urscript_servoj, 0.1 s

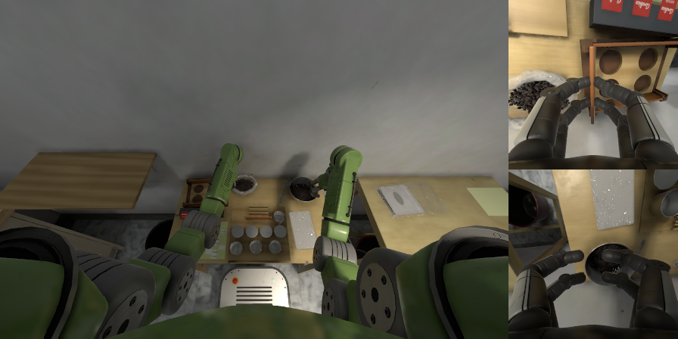R joints 16 -7 40 82 115 153 14, 457 -307 159, -1 0 -100, 8 100 0, 22, tips 18 -19 131, 18 19 131, -18 19 131, -18 -19 131. L joints -13 14 25 57 122 126 58, 540 148 85, -4 24 -97, -2 97 24, 0, tips 19 6 144, 18 -9 145, -18 -8 146, -18 7 145. Torso joints 770. Base. Head 0 55. Camera 105 -1 855, 57 0 -82, 0 -100 0
servoj([0.2827, -0.1297, 0.6997, 1.4309, 2.0138, 2.6782, 0.2422]) # right
rq_move(210) # right
set_thumb([0.018, -0.019, 0.131]) # right
set_index([0.018, 0.019, 0.131]) # right
set_middle([-0.018, 0.019, 0.131]) # right
set_ring([-0.018, -0.019, 0.131]) # right
servoj([-0.2291, 0.2430, 0.4369, 0.9939, 2.1302, 2.2062, 1.0133]) # left
rq_move(255) # left
set_thumb([0.019, 0.006, 0.144]) # left
set_index([0.018, -0.009, 0.145]) # left
set_middle([-0.018, -0.008, 0.146]) # left
set_ring([-0.018, 0.007, 0.145]) # left
set_torso([0.770])
set_base([0.000, 0.000, 0.0000])
set_head([-0.0024, 0.9591])

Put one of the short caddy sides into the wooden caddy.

servoj([0.2824, -0.1280, 0.6991, 1.4294, 2.0138, 2.6780, 0.2426]) # right
rq_move(209) # right
set_index([0.018, 0.020, 0.131]) # right
set_middle([-0.018, 0.020, 0.131]) # right
set_ring([-0.018, -0.020, 0.131]) # right
servoj([-0.2343, 0.2323, 0.4290, 1.0136, 2.1397, 2.1844, 1.0523]) # left
set_thumb([0.018, -0.021, 0.127]) # left
set_index([0.018, 0.030, 0.117]) # left
set_middle([-0.018, 0.034, 0.114]) # left
set_ring([-0.018, -0.034, 0.113]) # left
